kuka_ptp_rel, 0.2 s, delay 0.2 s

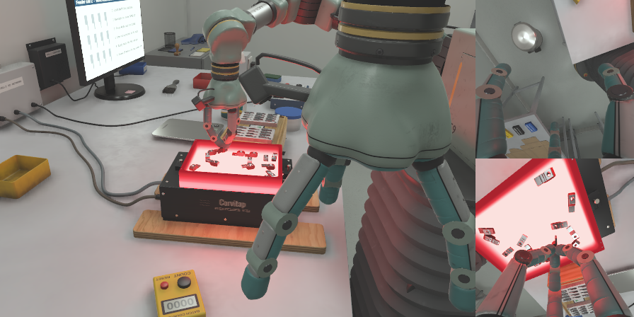R joints 111 29 -114 90 -99 91 -90, 539 -158 168, 0 0 -100, 47 -88 0, 1, tips 0 -7 147, 6 5 147, -9 5 147. L joints 136 65 -110 105 -117 135 -100, 398 390 326, 0 0 -100, 0 -100 0, 142, tips 0 82 147, 71 -41 147, -71 -41 147. Torso joints 311. Base. Camera 477 626 517, 4 -89 -45, -100 -5 2

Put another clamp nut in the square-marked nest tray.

R: GRIP(0.0)
